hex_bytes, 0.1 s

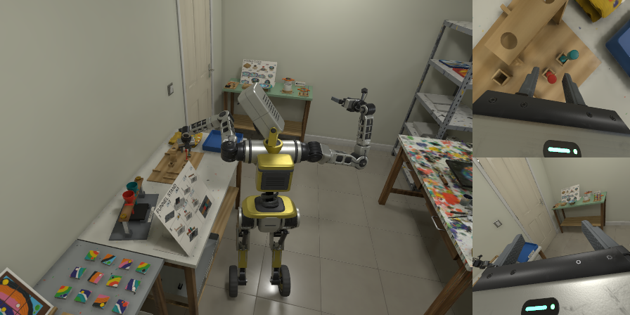R 641 604 1568, -36 9 93, 93 14 34, 110. L -326 1052 1667, -14 91 38, 94 0 34, 45. Base. Camera 1929, 2 55 83, 100 -3 0

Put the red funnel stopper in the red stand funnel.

8008008008008008000007FA7FE80E800800800E7D800800800
